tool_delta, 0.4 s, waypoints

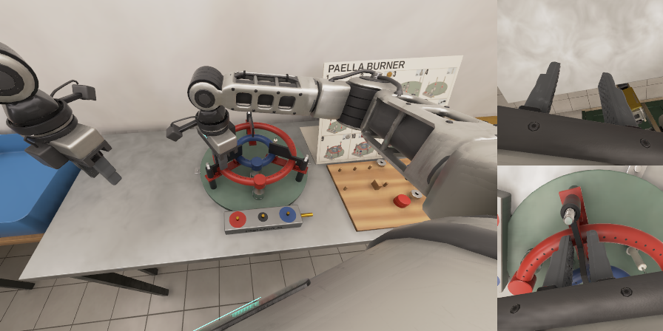R -75 388 321, 0 100 0, -58 0 81, 17. L -297 310 223, 0 100 1, 94 0 -33, 45. Base. Head -22 52. Camera 1341, 0 78 62, 100 0 0

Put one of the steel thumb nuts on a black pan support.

R500500466500501500500 L500500500500499501500 B500500500 E501500
